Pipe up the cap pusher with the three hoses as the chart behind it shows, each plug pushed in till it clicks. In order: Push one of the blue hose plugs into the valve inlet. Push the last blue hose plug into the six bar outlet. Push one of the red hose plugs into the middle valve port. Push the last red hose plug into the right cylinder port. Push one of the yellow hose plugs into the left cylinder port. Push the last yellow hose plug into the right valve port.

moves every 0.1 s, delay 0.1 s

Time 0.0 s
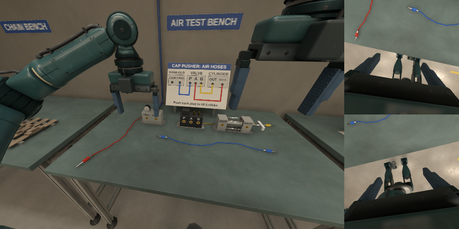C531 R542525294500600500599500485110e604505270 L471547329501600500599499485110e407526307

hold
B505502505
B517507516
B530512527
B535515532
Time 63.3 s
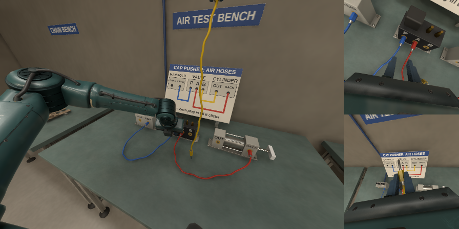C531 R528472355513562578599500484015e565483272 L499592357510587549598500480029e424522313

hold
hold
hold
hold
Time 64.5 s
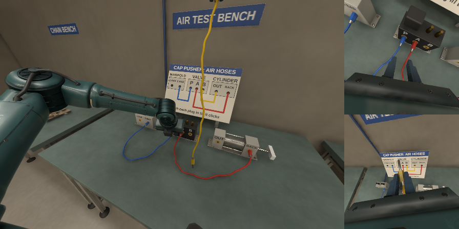C531 R528472355513562578599500484015e565483272 L499592357510587549598500480029e424522313

hold
hold
hold
hold
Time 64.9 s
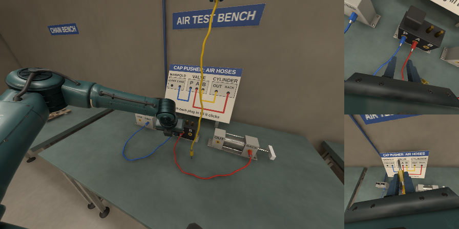C531 R528472355513562578599500484015e565483272 L499592357510587549598500480029e424522313

hold
hold
hold
hold
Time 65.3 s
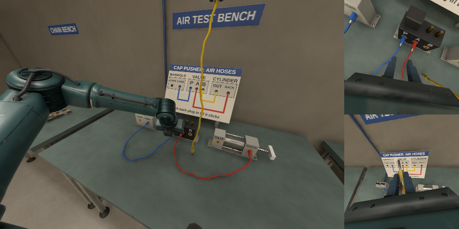C531 R528472355513562578599500484015e565483272 L499592357510587549598500480029e424522313

hold
hold
hold
hold
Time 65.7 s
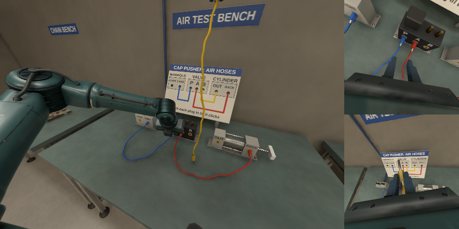C531 R528472355513562578599500484015e565483272 L499592357510587549598500480029e424522313

hold
hold
hold
hold
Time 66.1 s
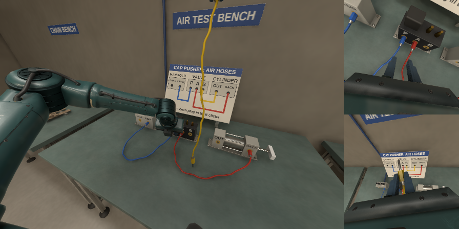C531 R528472355513562578599500484015e565483272 L499592357510587549598500480029e424522313

hold
R500501500
R500506499
R501513498499500500500
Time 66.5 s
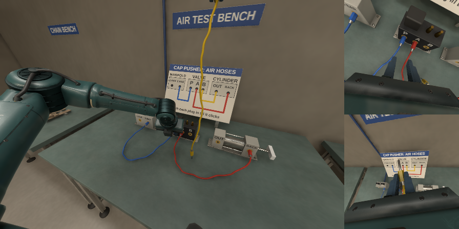C531 R528473355513562578599500484015e565483272 L499592357510587549598500480029e424522313

R501525495498500501500
R502535490496501501500
R506540481495502501500
R510539471493503501500e532504492
